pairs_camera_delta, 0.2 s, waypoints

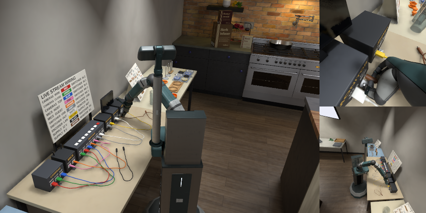R -343 100 2228, -54 84 9, 23 4 97, 1, tips 19 34 106, 19 56 108, 6 45 63. Base. Camera 2043, 3 -88 -48

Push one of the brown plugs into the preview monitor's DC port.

position x=-3 y=-2 z=+0 rotation rx=+0.4 ry=+0.0 rz=+0.5 grip=-1 thumb thumb_x=+0 thumb_y=+6 thumb_z=-3 index index_x=+1 index_y=-7 index_z=-4 middle middle_x=+0 middle_y=-1 middle_z=+1 | base forward=+1 left=+0 turn_left=+0.0
